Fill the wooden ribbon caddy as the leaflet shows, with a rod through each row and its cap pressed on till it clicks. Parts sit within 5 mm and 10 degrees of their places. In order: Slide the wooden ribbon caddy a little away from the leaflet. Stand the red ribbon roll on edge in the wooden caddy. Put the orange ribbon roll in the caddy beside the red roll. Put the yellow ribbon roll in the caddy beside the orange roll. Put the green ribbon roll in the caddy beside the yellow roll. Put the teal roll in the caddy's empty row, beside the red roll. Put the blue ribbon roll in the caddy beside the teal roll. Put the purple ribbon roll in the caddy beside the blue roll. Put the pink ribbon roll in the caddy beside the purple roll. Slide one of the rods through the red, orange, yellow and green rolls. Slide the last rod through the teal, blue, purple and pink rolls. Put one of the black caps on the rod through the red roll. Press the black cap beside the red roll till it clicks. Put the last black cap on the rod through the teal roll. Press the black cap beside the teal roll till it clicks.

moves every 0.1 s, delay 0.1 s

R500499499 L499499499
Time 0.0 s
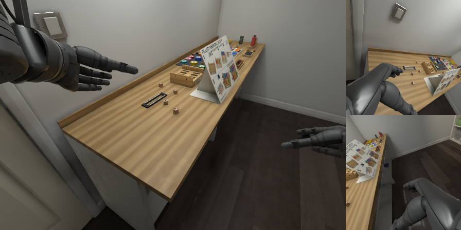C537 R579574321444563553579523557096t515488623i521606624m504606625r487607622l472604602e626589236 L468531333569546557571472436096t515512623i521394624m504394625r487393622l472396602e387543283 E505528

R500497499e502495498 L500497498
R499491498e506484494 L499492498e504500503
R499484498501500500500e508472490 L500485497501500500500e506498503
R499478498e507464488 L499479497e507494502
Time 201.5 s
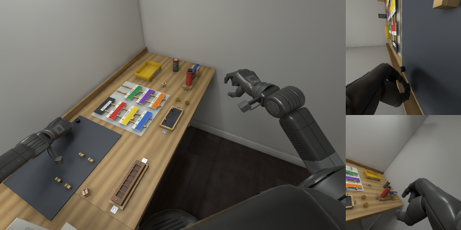C550 R554599369480582554472443577022t515521624i515572625m506543574r490540566l479539559e608607265 L365650358441567545441503419008t515469624i515438625m506455563r490459557l478459551e380584249 E480550

L518433491497483477500r500498499
L526432486496479472500
L532433482495478469500
L534435480494478467500
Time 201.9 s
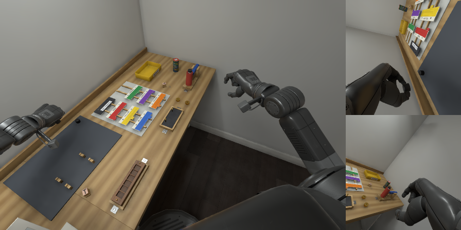C550 R554599370480582554472443577022t515521624i515572625m506543574r490540566l479539559e608607265 L374630354456584531463514408008t515469624i515438625m506455563r490457556l478459551e372569243 E480550

L534435480494479468500
L533437481494480469500
L529443484495483474500e494478493
L523453487496488480500
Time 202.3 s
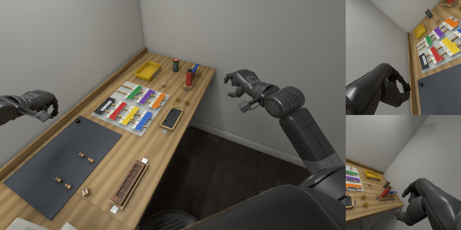C550 R554599370480582554472443577022t515521624i515572625m506543574r490540566l479539559e608607265 L387607346486597517494516402008t515469624i515438625m506455563r490457556l478459551e368560239 E480550

L515468491497493488500
L508483495498497494500
hold
hold
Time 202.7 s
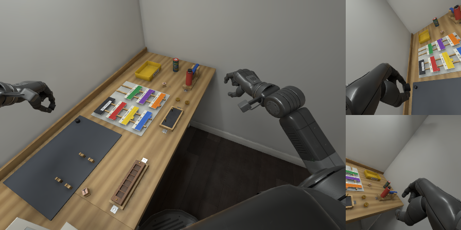C550 R554599370480582554472443577022t515521624i515572625m506543574r490540566l479539559e608607265 L391599344495599514502514401008t515469624i515438625m506455563r490457556l478459551e368557239 E480550

hold
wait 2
B500501503
B498504513
L499500500 B496508528
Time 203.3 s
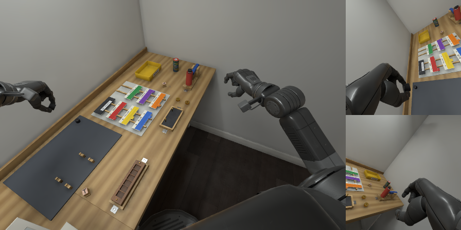C550 R554599369480582554472443577022t515521624i515572625m506543574r490540566l479539559e607607265 L391599344495599514502514401008t515469624i515438625m506455563r490457556l478459551e367557238 E480550

B494512543
B493515555
B491518566
B490520573
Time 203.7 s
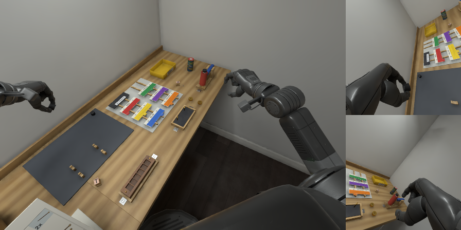C550 R554599369480582554472443577022t515521624i515572625m506543574r490540566l479539559e606607267 L391599344495599513502514401008t515469624i515438625m506455563r490457556l478459551e367557234 E480550

B489521577
B489521577
Lt503483495 B490520575
B491518569
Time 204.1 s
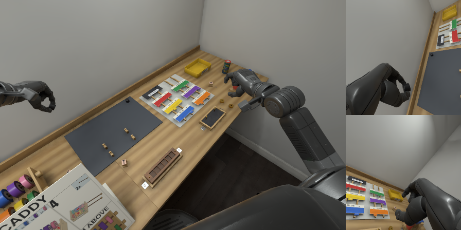C550 R555599370480582554472443577022t515521624i515572625m506543574r490540566l479539559e608607265 L391599344495599514502514401008t515469624i515438625m506455563r490457556l478459551e368557239 E480550

B492516561
B493513549
B495510537
B497506522
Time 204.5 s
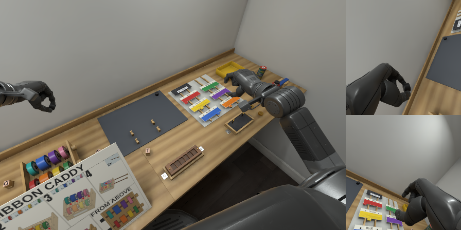C550 R555599370481582554471443577022t515521624i515572625m506543574r490540566l479539559e608607266 L391599344496599514502514401007t516469624i515438625m506455563r490457556l478459551e368557237 E480550

hold
hold
hold
hold
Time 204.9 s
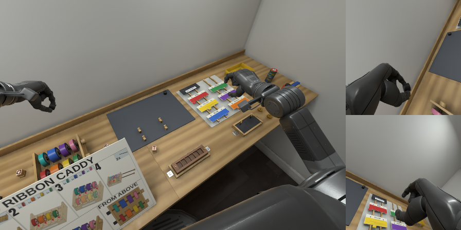C550 R554599369480582554472443577022t515521624i515572625m506543574r490540566l479539559e608607265 L391599344495599514502514401007t516469624i515438625m506455563r490457556l478459551e368557239 E480550

hold
hold
R493500497496493504500 L493508489499499495500
R487500495491486509500 L487517478498498490500
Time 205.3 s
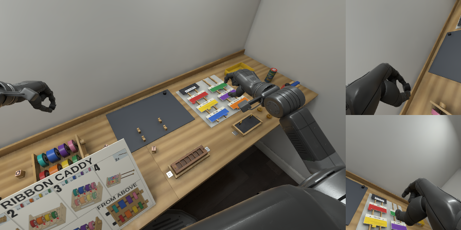C550 R554599369480582553471443577022t515521624i515572625m506543574r490540566l479539559e609606265 L391599344496599514502514401007t516469624i515438625m506455563r490457556l478459551e368557238 E480550

R477499492484479513500 L476529463496495484500
R467496488478476514500 L470534453495492480500
R455495486473475512500e514461544 L465538447494489479500
R447495485471476509500e501469553 L464537446494488479500
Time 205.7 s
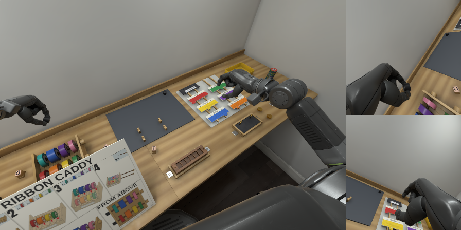C550 R544599365456586526459455579022t515521624i515572625m506543574r490540566l479539559e617591275 L383610330515598509511507401007t516469624i515438625m506455563r490457556l478459551e365560222 E480550

R444498485471480505500e485485556 L466536448494487481500
R442502486472484502500e469503555 L468536450494486482500
R438507486472487499500e456515553 L470538450495485483500
R433511486473489498500e446519551 L470541447495484483500t501484495
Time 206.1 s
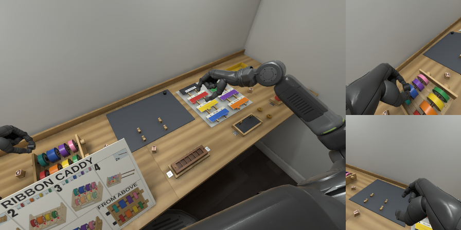C550 R520600357450584478440485578022t515521624i515572625m506543574r490540566l479539559e608590295 L371625308540591507531494405007t516469624i515438625m506455563r490457556l478459551e365559207 E480550

R430516485474492496500 L472547446495482481500
R430520484476495496500 L477551450496481480500
R431523483478497495500 L487550463498481480500
R433526483480498495500 L500542480499484483500
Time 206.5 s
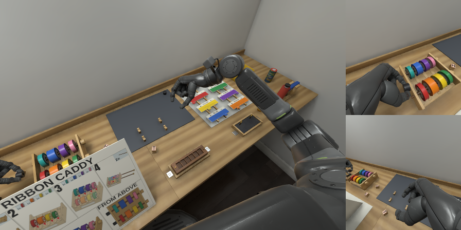C550 R495607350458574447433514573022t515521624i515572625m506543574r490540566l479539559e587597310 L363643290559580514549479415007t516469624i515438625m506455563r490457556l478459551e367560199 E480550

R434528483482500495500 L507528494500490489500
R436531482484501495500 L507514500500495495500
R438532481486502495500
R438533479488503495500
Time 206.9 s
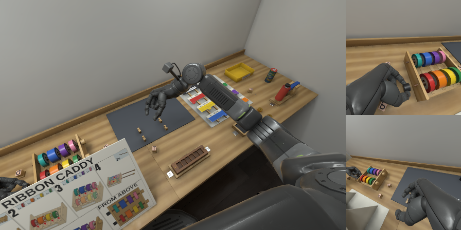C550 R470618343463563432435534567022t515521624i515572625m506543574r490540566l479539559e566602315 L364651289565573521555474420007t516469624i515438625m506455563r490457556l478459551e367564200 E480550

R439534478491504496500 L502498500
R440534477493504496500
R442535475494504496500
R443534474496505495500
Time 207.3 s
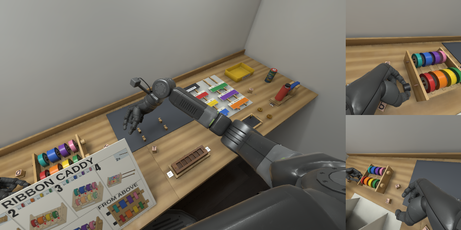C550 R447631334463557427440546566022t515521624i515572625m506543574r490540566l479539559e547606313 L365651289565573520554474420007t516469624i515438625m506455563r490457556l478459551e367564200 E480550

R443535471498506495500
R444533469500506495500
R452528471502506495500
R462521475503505496500e469499489
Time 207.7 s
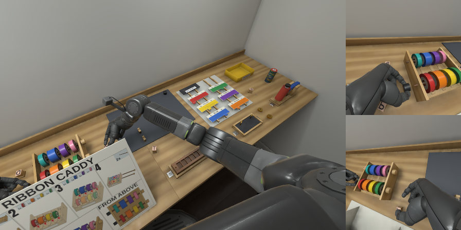C550 R429642325462558428447550568022t515521624i515572625m506543574r490540566l479539559e530608307 L365651289565573520554474420007t516469624i515438625m506455563r490457556l478459551e367564200 E480550

R476513484503504497500e481496496
hold
hold
hold
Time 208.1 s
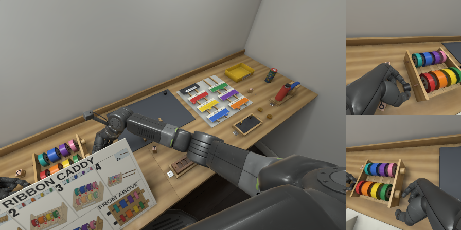C550 R420647320461561431451550572022t515521624i515572625m506543574r490540566l479539559e525606307 L365651289565573520554474420007t516469624i515438625m506455563r490457556l478459551e368563200 E480550

R501499499
hold
hold
R502499500 L502498500
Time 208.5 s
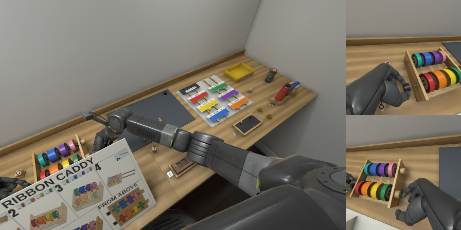C550 R420647319461561431451550572022t515521624i515572625m506543574r490540566l479539559e525607306 L365651289565573520554474420007t516469624i515438625m506455563r490457556l478459551e367563200 E480550

L503498500
hold
hold
hold
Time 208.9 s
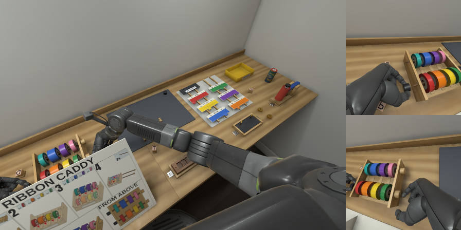C550 R420647320461561431451550572022t515521624i515572625m506543574r490540566l479539559e525607306 L365651289565573520554474420007t516469624i515438625m506455563r490457556l478459551e367563200 E480550

R499499498 L502498501500502500500
R497499498e497496503 L503498502500504500500
R497499498 L507498505
L510498506
L512498507
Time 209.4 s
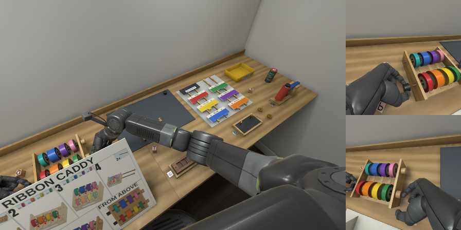C550 R419647319461561431451550572022t515521624i515572625m506543574r490540566l479539559e525606307 L367650290566573518552474418007t516469624i515438625m506455563r490457556l478459551e367564201 E480550

L511498506
L507498504
L504498502
R501499499
